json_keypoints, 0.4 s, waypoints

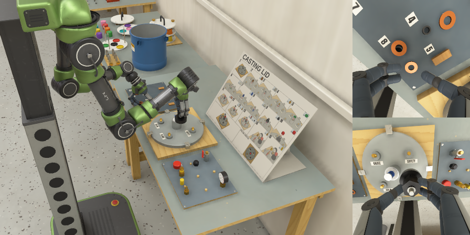R 501 -66 1004, 0 0 -100, 3 -100 0, 27, tips 0 -22 145, 12 21 147, -12 21 146. L 394 261 850, 4 -3 -100, 76 -65 5, 35, tips 0 27 129, 12 -26 130, -12 -26 131. Base. Camera -10 -1317 1987, 29 74 -60, 93 -36 1
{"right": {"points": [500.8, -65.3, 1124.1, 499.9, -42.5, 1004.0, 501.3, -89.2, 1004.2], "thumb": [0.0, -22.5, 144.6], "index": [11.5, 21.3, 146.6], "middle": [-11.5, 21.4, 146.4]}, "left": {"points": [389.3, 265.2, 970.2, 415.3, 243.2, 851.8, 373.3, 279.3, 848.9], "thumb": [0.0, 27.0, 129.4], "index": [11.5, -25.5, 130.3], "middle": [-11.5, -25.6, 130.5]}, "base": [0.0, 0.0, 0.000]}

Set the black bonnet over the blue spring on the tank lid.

{"right": {"points": [507.2, 3.6, 1119.8, 503.1, 18.7, 999.8, 510.7, -12.7, 999.9], "thumb": [0.0, -9.5, 140.6], "index": [11.5, 9.5, 143.3], "middle": [-11.5, 10.9, 143.5]}, "left": {"points": [389.2, 265.7, 970.1, 415.3, 243.5, 851.8, 373.2, 279.8, 848.8], "thumb": [0.0, 27.1, 129.4], "index": [11.5, -25.8, 130.1], "middle": [-11.5, -26.1, 130.3]}, "base": [0.2, -0.1, 0.000]}
